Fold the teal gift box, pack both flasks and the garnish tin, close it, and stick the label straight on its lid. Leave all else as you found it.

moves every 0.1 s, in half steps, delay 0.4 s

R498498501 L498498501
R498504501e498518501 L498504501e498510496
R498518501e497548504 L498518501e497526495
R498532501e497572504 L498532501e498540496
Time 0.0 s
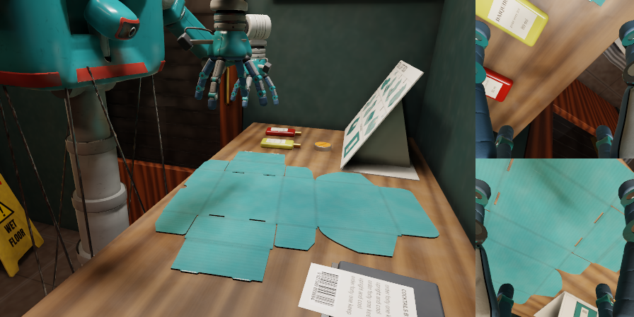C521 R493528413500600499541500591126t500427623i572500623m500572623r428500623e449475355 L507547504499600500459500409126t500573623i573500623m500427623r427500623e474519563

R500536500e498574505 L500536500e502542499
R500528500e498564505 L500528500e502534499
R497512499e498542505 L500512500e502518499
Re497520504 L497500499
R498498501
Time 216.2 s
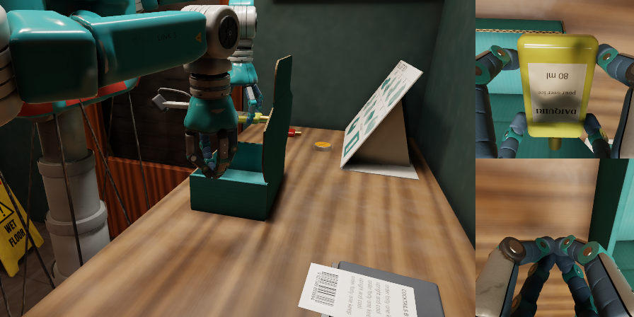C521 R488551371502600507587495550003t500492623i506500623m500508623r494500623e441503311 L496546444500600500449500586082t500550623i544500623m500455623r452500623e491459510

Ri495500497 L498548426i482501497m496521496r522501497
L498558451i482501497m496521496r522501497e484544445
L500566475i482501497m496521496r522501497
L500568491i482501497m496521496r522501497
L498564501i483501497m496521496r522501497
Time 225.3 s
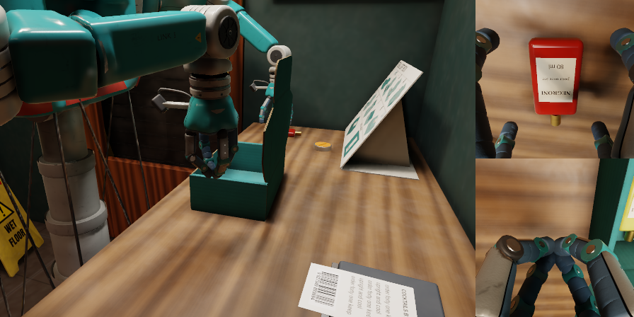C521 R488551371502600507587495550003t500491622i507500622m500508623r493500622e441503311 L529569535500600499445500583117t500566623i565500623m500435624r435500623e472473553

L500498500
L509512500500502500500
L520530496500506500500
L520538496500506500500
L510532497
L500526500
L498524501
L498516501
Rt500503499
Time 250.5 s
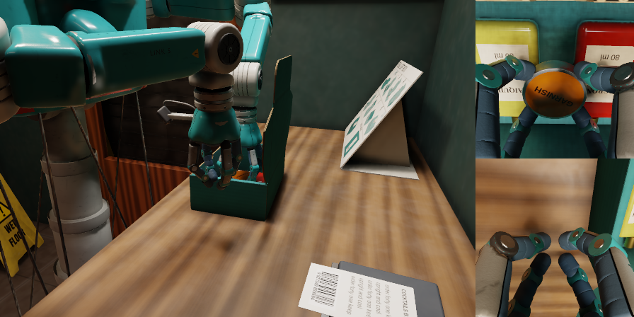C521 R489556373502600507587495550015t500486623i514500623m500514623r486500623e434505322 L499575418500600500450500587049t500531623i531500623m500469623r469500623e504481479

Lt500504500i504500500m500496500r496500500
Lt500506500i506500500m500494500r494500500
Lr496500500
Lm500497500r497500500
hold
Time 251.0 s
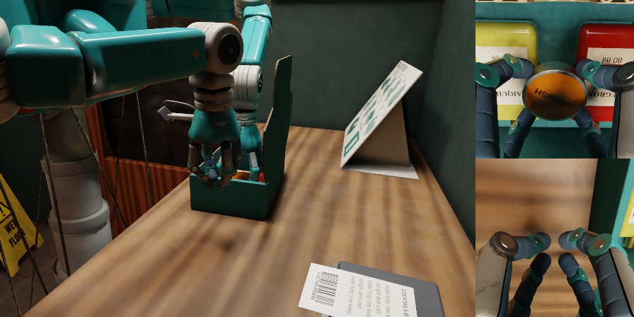C521 R489556373502600507587495550015t500486623i514500623m500514623r486500623e434505322 L499575418500600500450500587054t500534623i533500623m500466623r466500623e504481479

Lt500503500i504500500m500497500r497500500
hold
hold
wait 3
L498490501
L498458501
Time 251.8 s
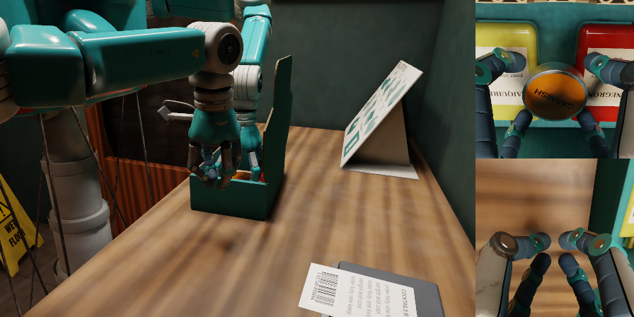C521 R489556373502600507587495550015t500486623i514500623m500514623r486500623e434505322 L499575418500600500450500587069t500541623i542500623m500459623r459500623e504481479

L498424501
L497408499
Re500500500 L498414501e501442515
L498446501
hold
hold
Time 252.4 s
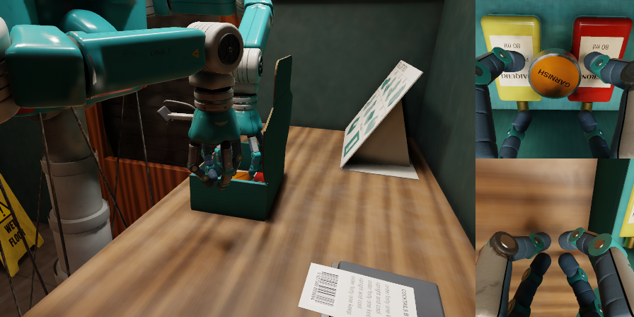C521 R489556373502600507587495550015t500486623i514500623m500514623r486500623e434505322 L499565418501600500450500587069t500541623i542500623m500459623r459500623e505476481

L498498501
R499500503t500503501i495500500m500496500r505500500 L500496509t500496500i496500500m500504500r504500500
R502514512t500504501m500495500r506500500 L512486551498500501500t500495500i495500500m500505500r505500500
R504526525t500504500i494500500m500495500 L525474596496500500500t500491500i491500500m500509500r509500500
R503522523t500506500i494500500m500495500r506500500 L532470617494500501500t500488500i489500500m500512500r512500500e498470622
R499510512t500506500i494500500m500495500r506500500 L530472618494500501500t500488500i489500500m500512500r512500500e486470621
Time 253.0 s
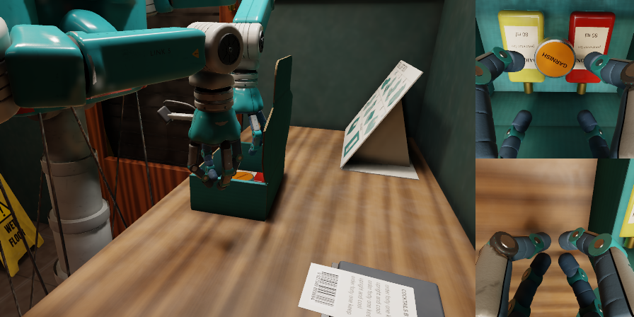C521 R489556373502600507587495550015t500486623i514500623m500514623r486500623e434505322 L499556418500600500450500587069t500541623i542500623m500459623r459500623e505468483

R498502501i494500500m500495500r506500500 L526488607t500488500i489500500m500512500r512500500e480484611
Rt500505499i496500499m500495499r504500499 L526512593496500502500t500495500i496500500m500505500r505500500e480500588
R501500502t500507496i491500495m500492496r509500495 L521548573496500502500t500495500i496500500m500505500r505500500
R500506504i490500495m500491496r510500495 L514572547t500495500i496500500m500505500r505500500
R501520511 L504570516498500501500m500505500
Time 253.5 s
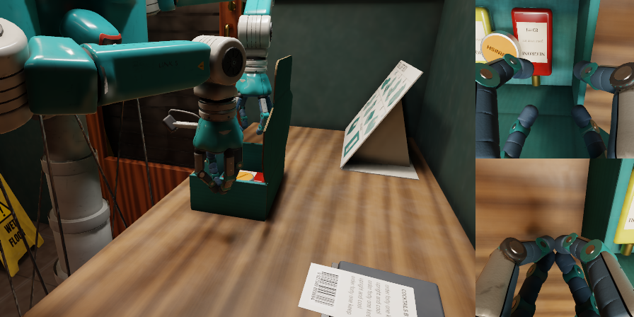C521 R490561377502600507586495550004t500492624i508500624m500509624r492500624e435507325 L505550441499600496450503586046t500529623i531500623m500470623r470500623e504462508

R503532519m500492496 L498552492t500495500i496500500m500505500r505500500
R503530521 L495534482t500495500i496500500m500505500r505500500
R503518521 L494520481t500495500i496500500m500505500r505500500
R505506518t500506497i492500495 L495506482t500495500i496500500m500505500r505500500
R503500514 L494500481t500495500i497500501m500505500r505500500
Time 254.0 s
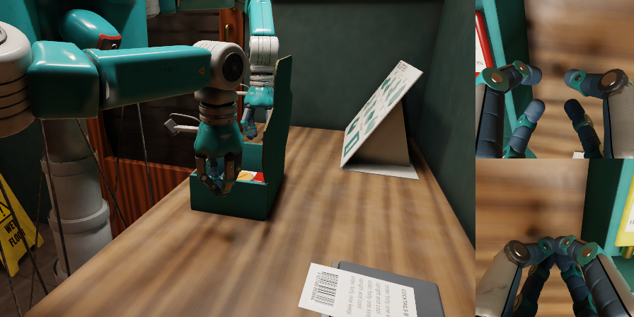C521 R491564378502600507587495550001t500493624i507500625m500507625r493500625e435510328 L510564457498600493450505586026t500519623i523500623m500479623r479500623e502470520

R497498495500502500500m500493496r509500495 L498498467499502498500t500495500i497500501m500506500r505500500
R494498476500504500500i492500496r508500495 L505498450499504498500t500495500i499500502m500505500r506500500
R493498465502504499500 L504498441500506500500t500495500i499500502m500505500r506500500
R492498464503504501500i492500496m500494496 L504498441t500495500i499500502m500505500r506500500e510506447
R490498465501506502500i492500496 L503498444499504498500t500495500i499500502m500505500r506500500e508506448
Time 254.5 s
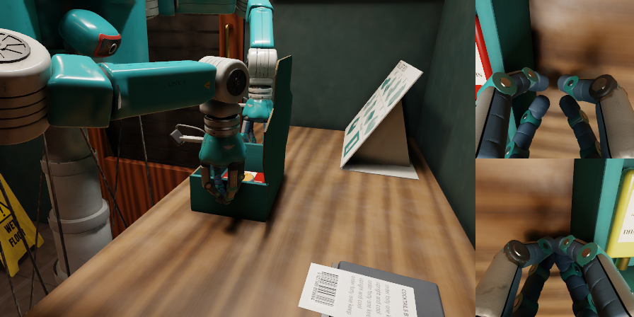C521 R492568382502600506587495549000t500493624i506500624m500507624r493500625e436511330 L509568453498600494450505587012t500512623i513500621m500486623r486500623e504473515

R492498464t500505497 L503498444501506497500i498500501m500506499r507500499e506508444
R492498464500504500500r508500496 L503498444502506499500i497500501m500506499
R492498464500504500500i493500496 L503500444500504500500t500495498i499500500m500504498
R491498462500504500500 L503500444500504500500t500492496i495500497m500509495r510500495
R492498464500504500500r507500496 L504500448500504500500m500509495
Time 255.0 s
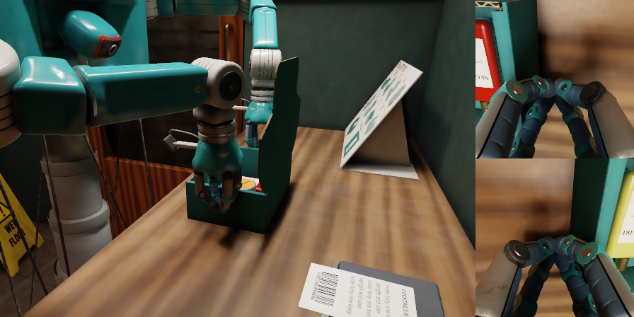C521 R490568372502600507589495544000t500493624i507500625m500507624r493500624e432511324 L510568442497600493455505589003t500507624i507500622m500491624r491500624e506474506

R491498471m500495496 L505498475
R489494476498500501500 L506496503t500493496i496500497
R489480476 L507482521501500497500
R489462476m500494497 L506462524501502497500m500508496
R489442479500494500500 L507440521499506498500i496500498
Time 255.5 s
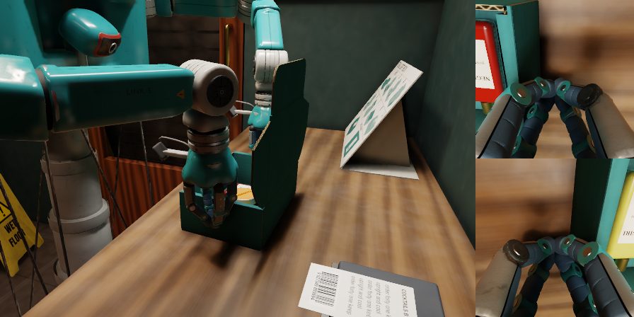C521 R488568361503600507592495540001t500493624i507500624m500507624r493500624e426510317 L512568429497600493459505591001t500507625i505500623m500492624r493500625e506477495

R490426481501484497500t500504497i494500496e499482485 L507426517497514499500r508500496e497452529
R493418488502464495500t500502498i497500497m500497498r503500497e496454472 L506418511496534497500t500497497i498500498m500505496r505500496
R493416492502446492500t500498499i502500499m500501499r498500499 L505416504494556494500t500501498i501500500m500501498r501500498
R496410493501434488500t500491500i510500500m500509500r490500500 L504414500492568493500t500509499i509500500m500492499r492500498
R498412496502426487500t500494500i507500500m500505500r493500500 L505416497491574491500t500504499i504500501m500497500r497500499
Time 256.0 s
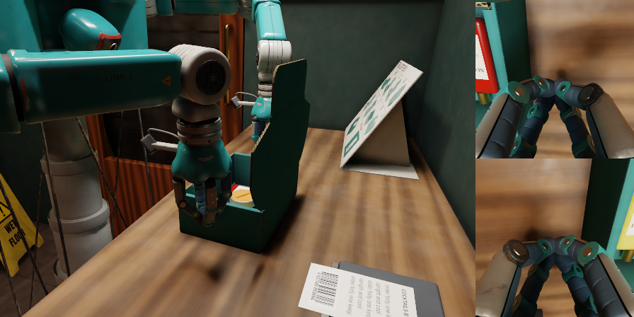C521 R485559354503600506590495543002t500493624i507500624m500508623r493500624e423506311 L515560433498600493463506593001t500507625i507500623m500493624r493500625e506470501

R507418496502422487500t500489500i512500500m500511500r488500500 L509418495491578491500t500510500i511500501m500490500r489500500
R519424494501422488500t500496500i505500500m500505500r495500500 L514422492491580491500t500504500i505500500m500496500r495500500e494476510
R536436492501422488500t500491500i510500500m500510500r490500500 L526432486491578491500t500511500i511500500m500489500r488500500e497484499
R553446489503422489500t500496500i505500500m500505500r495500500 L541442480491578491500t500503500i504500500m500496500r496500500e502496483
R566454487503420489500t500491500i510500500m500510500r490500500 L554452473492580493500t500510500i510500500m500489500r489500500e505504468
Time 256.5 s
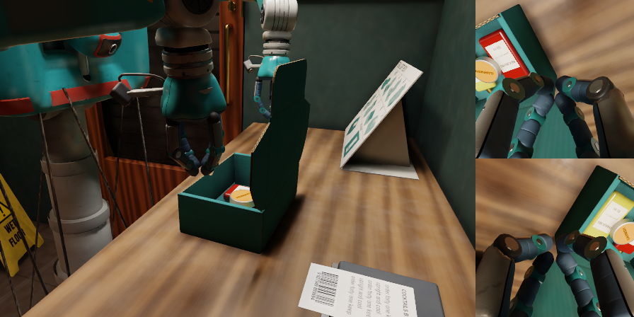C521 R485539352507599510558488580013t500487623i512500623m500513623r488500623e422494306 L516540433498599488511512599010t500512623i511500623m500489623r489500623e504461507

R569460485502424487500t500497500i504500500m500504500r496500500 L559460470492576493500t500503500i504500500m500496500r496500500
R552472490501444490500t500494500i506500500m500507500r494500500 L544470476492556493500t500507500i507500500m500492500r492500500
R529482495499466494500t500497500i503500500m500504500 L525482487495534496500i505500500
R511490499498484496500 L509490495498516496500
hold
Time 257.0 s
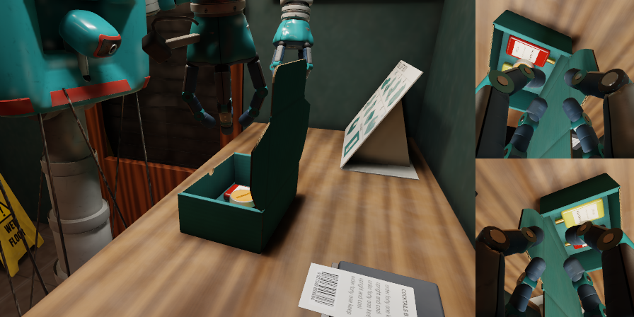C521 R498521349506598518481483597035t500476623i524500623m500524623r476500623e432483311 L527522427492598482579517558031t500523623i522500623m500478623r478500623e504459503

hold
hold
R498522505499504498500m500499500 L504524495500502500500
R499548510501508497500t500503500i497500500m500497500r503500500 L508548489499506498500t500497500i497500500m500503500r503500500
R499554512t500505499i493500498m500494499r507500498 L504556486t500495498i494500498m500507498r507500498
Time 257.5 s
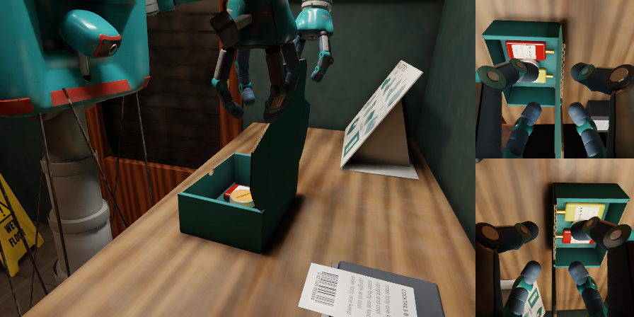C521 R504518348505598520460484590043t500472623i528500623m500528623r472500623e435481314 L533519424491598481591516539042t500528623i528500623m500472623r472500623e505460500

R501546511500502500500t500503500i497500500m500498500r504500500 L499546489500502500500t500496500i497500500m500504500r503500500
R500542513t500504500i496500500m500496500r504500500 L495542491t500499500i499500500m500501500r501500500
R500540509t500504499i494500499m500495499r506500499 L494538494t500496499i494500498m500506498r506500498
R500524504t500502500i498500500m500498500r502500500 L495524496t500497500i498500500m500503500r502500500
Rt500504500i496500500m500496500r504500500 Lt500496500i497500500m500504500r504500500
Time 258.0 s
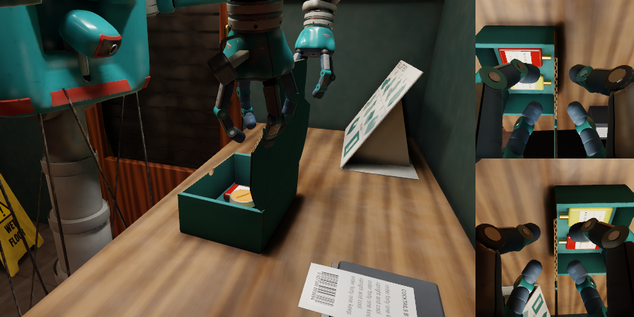C521 R505529350507598520463484591036t500475623i524500622m500525622r476500622e434487315 L534530422490598481592516536035t500524622i524500622m500476622r476500622e506467497

Ri497500501m500497501r503500501 L498498501t500497501i498500502m500502501r502500501
Rt500504501r504500501 Lt500496501m500503501r503500501
Rt500504500i496500500m500496500r505500500 Lt500496500i496500500m500504500r504500500
Rt500505500i495500500m500495500r506500500 Lt500495500i495500500m500505500r504500500
Rt500505500i495500500m500495500r506500500 Lt500495500i494500500m500505500r505500500
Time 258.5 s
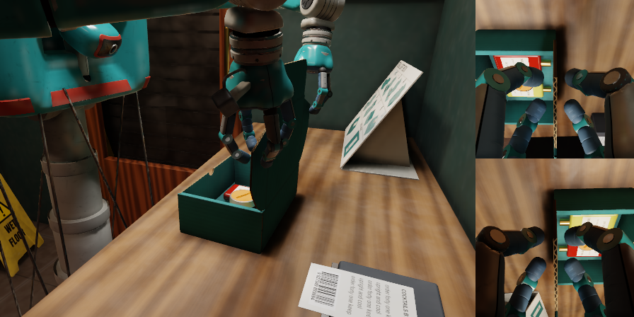C521 R505535351507598520463484592029t500479623i520500623m500521623r480500623e434491316 L533536421490598481592516536028t500521623i522500622m500480623r479500623e506470495

Rt500505500i495500500m500495500r506500500 Lt500495500m500505500r505500500
Rt500505500i495500500m500495500r506500500 Lt500495500i495500500m500505500r505500500
Rt500505500i495500500m500495500 Lt500495500i494500500m500505500r505500500
Rm500495500 Li494500500m500505500r505500500
Rt500505497i492500495m500492496r509500495 Lt500497498i494500497m500505497r505500497
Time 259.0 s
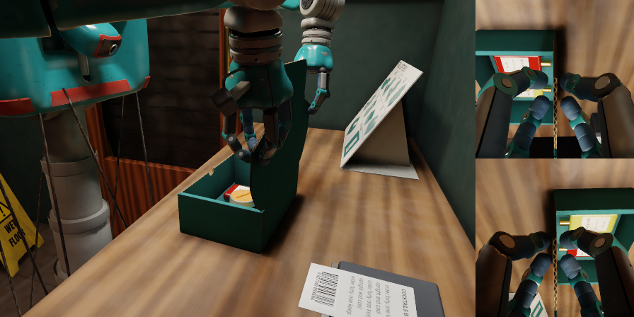C521 R505535351507598519463484592015t500487623i514500623m500515623r487500624e434491316 L533536421490598481592516536015t500514623i516500623m500486623r484500623e506470495

Rt500509494i485500491m500487492r515500491 Lt500492495i489500493m500512493r511500493
Rt500511492i482500488m500483489r519500487 Lm500511493r510500494
Rt500514490i478500485m500480485r523500483 Lt500489493i486500491m500515491r514500492
Rt500514491m500480486 Lt500489493i486500491m500515490r514500491
R498496501 Lt500489493i485500491m500516490r514500491
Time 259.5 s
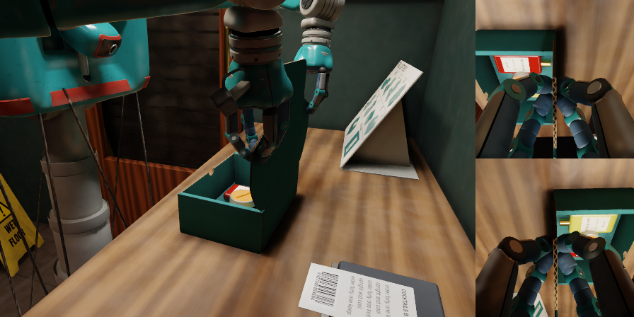C521 R505535351507598519463484592006t500491623i510500623m500510623r491500623e434490316 L533536421490598481592516536006t500510623i510500623m500490623r490500622e506470495

Ri479500485 Lr514500491
Lt500489493i485500491m500516490r515500491
R498496501500502500500 L498496501500498500500t500488493i485500490m500517489e499492498
R495496503499510498500 L493496504499490498500i484500490
R489496506499520498500 L488496504501478497500r516500490
R482496510499536498500 L480496504501460497500t500487492i483500489m500518488
R480496513499552498500 L475496504499444498500r517500489
R478496519499564498500 L470496503497434499500t500485490i481500487m500521485r519500487
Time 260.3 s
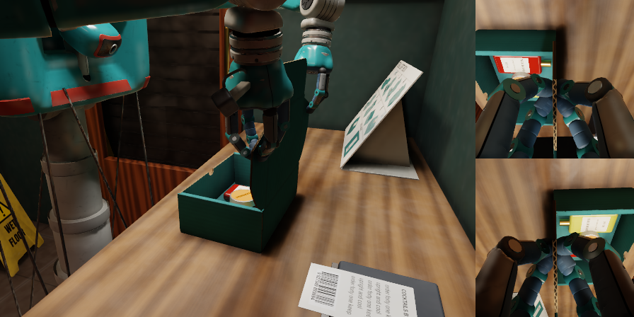C521 R505535351507598519464484592003t500493621i508500622m500509621r493500622e434490315 L533536421491598481591516537002t500508622i508500621m500492621r492500621e506469496

R477496524499574498500 L467496498497426499500e497472506
R478498530501582497500 L464496492497418499500e495464496
R480500534502584495500 L462498489496416497500e496470488
R482500537500584491500 L461500487494414494500
R482502542501584488500 L458502486491416491500
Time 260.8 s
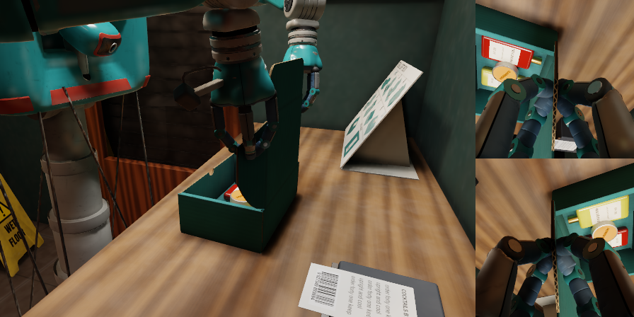C521 R501535354515598514500486599003t500492621i508500621m500509621r493500622e430492312 L529536422501598479570514569002t500508622i508500621m500492621r492500621e506466501

R483504541500582484500 L459504483487418489500
R483508541500576479500 L461508483483424486500
R482512537499564473500t500514491i480499486r523499484 L461512487482436483500i482501488r519501487
R480512531498550471500e506526519 L466514491482450480500
R486508521498530480500 L477508495487470484500
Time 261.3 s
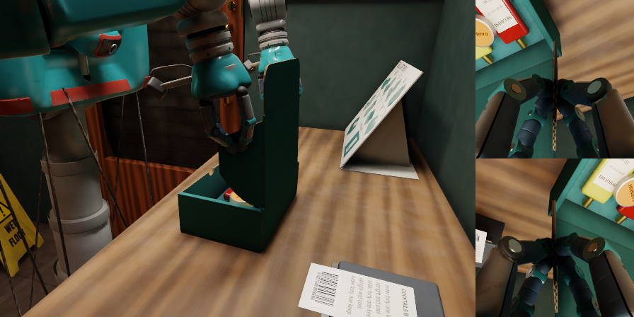C521 R497536362527596497568483571003t500492621i508500621m500508621r493500622e431497314 L520536420521596483503517598002t500508622i508500621m500492621r492500621e505459497

R492502511500512491500 L487502498493486492500
L495500498
hold
Ri480499486m499480486r523499483
Ri480499486m499480486r523499483
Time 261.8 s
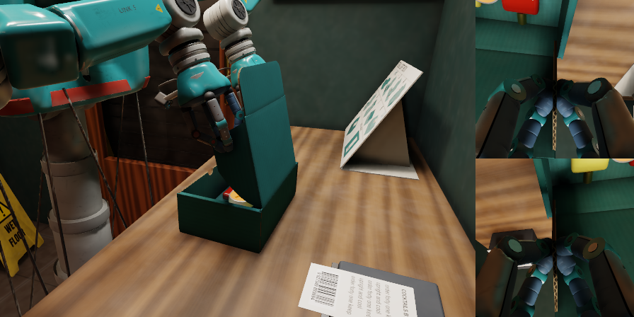C521 R493539369541589479589465529003t500493621i508500621m500508621r493500622e433503320 L512539417543589485458535584002t500508622i508500621m500492621r492500621e505461490

R496500502499500498500i480499486m499480486r523499483 L496500500498500496500
R485512510493502483500i480499486m499480486r523499483 L480512509493496483500
R469526519487502468500i480499486m499480486r523499483 L465526515487492468500
R462534518483500461500i480498486m499480486r523499483 L459536517485496460500
R465538515483496459500i480498486m499480486r523498483e487522500 L464538517486502458500i483501488r519501487e499556460
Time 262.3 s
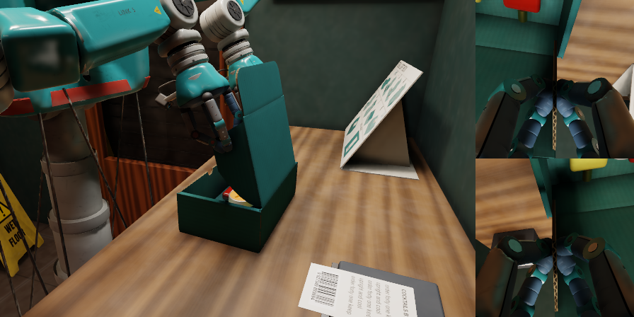C521 R493539369542588479589464527003t500493621i508500621m500508621r493500622e433504320 L511539417545588485457536583002t500508622i508500621m500492621r492500621e505461489

R470540512480494459500i480498486m499480486r523498483e480536504 L469542514488504457500e494562455
R473540508479492461500i480498486m499480486r523498483 L475542513488506457500i483501489r519501488e490570453
R476542506480494463500i480498486m499480486r523498483 L479542511490506460500
R481538506480496468500t500511493i484499490m499485490r518499488 L482540510491504462500t500485490i483501489r519501488
R484530504482494476500t500504498i494499497m500495497r506499497 L488530507493502470500i483501489r519501488
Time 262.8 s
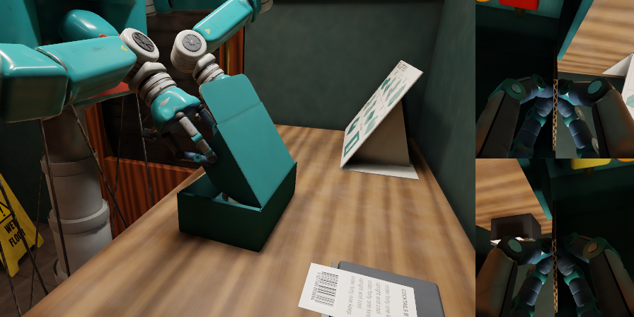C521 R485547373570564468572440536003t500493621i508500622m500508621r493500622e428512321 L503548421572565475473559576002t500508622i508500621m500492621r492500621e505474481

R489522501485492485500t500499500i501500500m500501500r499500500 L493520504495500482500i483501489r519501488
R493512499486492496500t500498500i502500500m500502500r498500500 L496508502498500492500i483501489r519501487
R494504497488494502500t500500499i500500499m500499500r500500499 Li483501489r519501487
R496500497493496504500t500499499i501500499m500500499r500500499 Li483501488r519501487
R496500500496498502500t500494500i506500500m500506500r493500500 Li483501489m499521485r519501487
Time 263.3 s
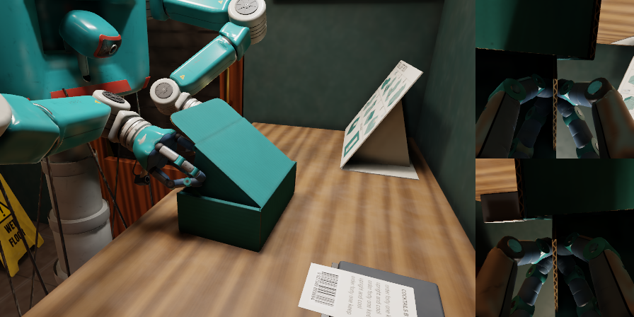C521 R481556374585538465552431551005t500492622i509500622m500510622r492500623e425520323 L500557423586538468495571571002t500508622i508500621m500492621r492500621e501490472

R485496506t500490501i510500501m500510500r489500500 Li483501489m499521485r519501487
R473490510t500489501i510500501m500510501r489500500e502500504 Li483501489m499521485r519501487
R465484510502500504500t500494501i506500501m500505501r494500500 Li483501489m499521485r519501487
R458482507502500508500t500499501r498500501 Li483502489m499521485r519501487
R458486489508502523500m500500501 Li483502489m499521485r519501487
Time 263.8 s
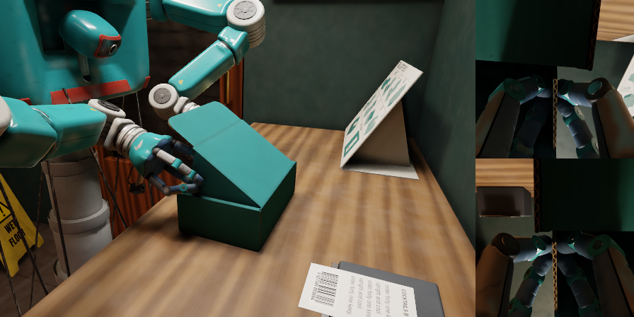C521 R480557373586537465551435557012t500487622i512500622m500513622r488500622e425519323 L499557423587537467496571571002t500508622i508500621m500492621r492500621e500491472

R465488469514502538500t500499500m500501500r499500500 Li483502489m499521485r519502487
R472486453515500549500t500504498i494500498m500495498r505500498e474456439 Li483502489m499521485r519502487
R480484450514496556500t500502500i498500500m500497500r503500500e475438434 Li483502489m499521485r519502487
R497476456512482552500t500505499i495500498m500494498r506500498e477420437 Li483502489m499521485r519502487
R514470467509470545500t500501501i500500501m500500501r501500501 Li483502489m499521485r519502487
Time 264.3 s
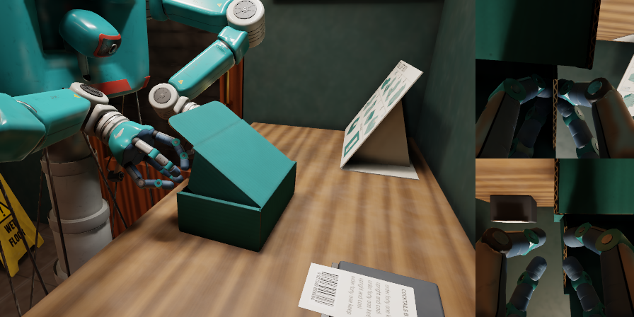C521 R469554372578553468562441553026t500480623i520500623m500520623r480500623e422518318 L499557423587537467496571571002t500508622i508500621m500492621r492500621e500491472

R528462476504458541500t500501500i498500500m500498500r502500500 Li483502489m499521485r519502487
R537458480502452538500t500506497i491500496m500492496r509500496 Lt500484489i483502489m499521485r519502487
R542456482504450537500t500504501i497500501m500497501r503500501 Li483502489m499521485r519502487
R542456482504448537500t500503501m500498501r502500501 Li483502489r519502487
R541456483503448535500t500501502i501500503m500501503r500500503 Li483502489r519502487
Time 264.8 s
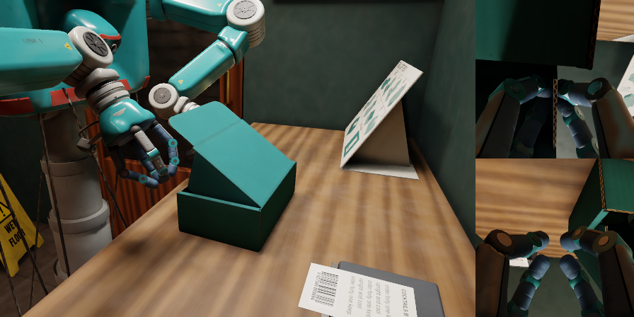C521 R469550363553583483573466560019t500484623i516500622m500516622r484500622e417502305 L499557423587537467496571571002t500508622i508500621m500492621r492500621e500491472

R542458484505450534500t500504500i497500501m500497501r503500501 Li483502489r519502487
R535462488505456529500t500505500i495500500m500496500r505500500 Li483502489r519502487
R525470491503464523500t500505500i495500500m500495500r506500500 Li483502489r519502487
R512484496500478513500t500505500i495500500m500495500r506500500 Li484502489r519502487
R502494499t500505500i495500500m500495500r506500500 Li484502489m499521484r519502487
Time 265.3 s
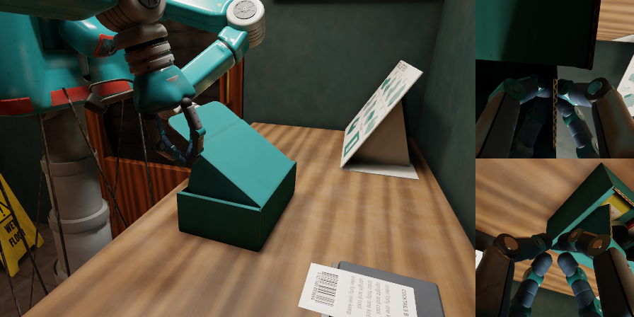C521 R480538358525597505546484587012t500488623i513500623m500513623r488500623e418481301 L499557423587537467496571571002t500508622i508500621m500492621r492500621e500491472

Ri494500499m500494499 Li484502489m499521484r519502487
Rt500504498i494500497m500494497r507500496 Li484502489m499521484r519502487
R502500508502496499500t500507497i491500496m500492496r510500495 Li484502490m499521485r519502487
R517506548505468497500m500492496 Li484502490m499521485r519502487
R533510591508440493500 Li484502490m499521485r519502487
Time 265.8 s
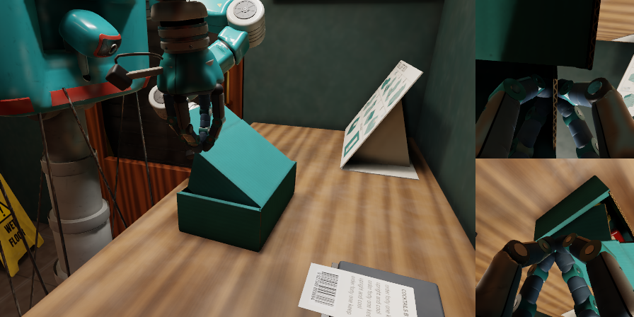C521 R484534356509599510528488595002t500493624i508500624m500508624r492500625e424477304 L499557423587537467496571571002t500508622i508500621m500492621r492500621e500491472

R540512612510426493500i492500496 Li484502490m499521485r519502487
R537514610510428493500 Li484502490m499521485r519502487
R524520587506444494500 Li484502490m499522484r519502487
R507522560504462495500t500506496 L499500503502502499500t500488492i488502493m499517489r514502491
R495520532504480498500 L498500505507506496500t500496498i496501498m500506497r505501498
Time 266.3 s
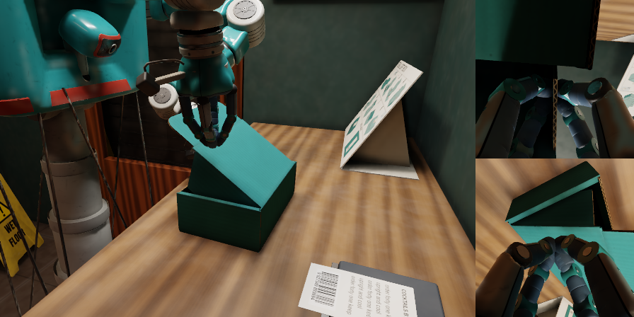C521 R489536369508598517498483599000t500494625i507500625m500507624r493500625e430480310 L499557423587538467496571571002t500508622i508500621m500492621r492500621e500491472

R489518513502494499500r509500495 L500500509512508496500t500501500i501500500m500499500r499500500
L499500507510508497500t500502500i502500500m500498500r498500500
R496500500t500505497 L498500505505506497500t500503500i503500500m500497500r497500500
Ri493500496r508500496 L496498505504502498500t500504500i504500500m500496500r496500500
L489496506t500509500i509500500m500492500r492500500e498498492
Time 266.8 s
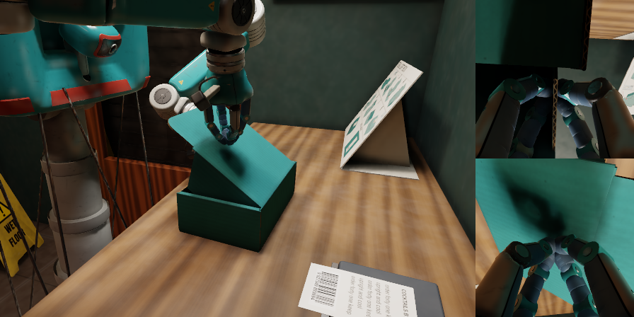C521 R493541387503597524461479590000t500494624i507500624m500507624r493500625e441486323 L500557424586537466499568573003t500508622i508500622m500492622r492500621e501490471

R498498501 L474490512t500508501i510500501m500491501r492500501e496502488
Rm500493496 L462484518501500502500i508500501m500493501
L462482527504500512500i503500501m500497501
L476484536510498522500r498500501
R496506502t500505497r507500496e500498500 L496486548517498536500
